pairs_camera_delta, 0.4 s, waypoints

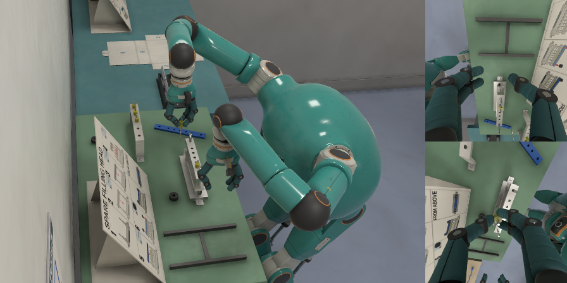R -97 -61 1560, -6 74 67, 84 -32 43, 3, tips 0 -11 145, 12 9 146, -12 9 146. L 18 118 1413, -8 75 65, -98 6 -19, 42, tips 0 30 146, 12 -29 147, -12 -29 147. Base. Camera 1202, 8 -75 -65

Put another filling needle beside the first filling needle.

R: position x=+50 y=+41 z=-19 rotation rx=+0.4 ry=+0.7 rz=-0.7 grip=-3 thumb thumb_x=+0 thumb_y=+7 thumb_z=-3 index index_x=+0 index_y=-7 index_z=-3 middle middle_x=+0 middle_y=-4 middle_z=-2 | L: position x=+0 y=+0 z=+0 rotation rx=+0.0 ry=+0.0 rz=+0.1 grip=-1 thumb thumb_x=+0 thumb_y=+0 thumb_z=+0 index index_x=+0 index_y=+0 index_z=+0 middle middle_x=+0 middle_y=+0 middle_z=+0 | base forward=+0 left=+0 turn_left=+0.0
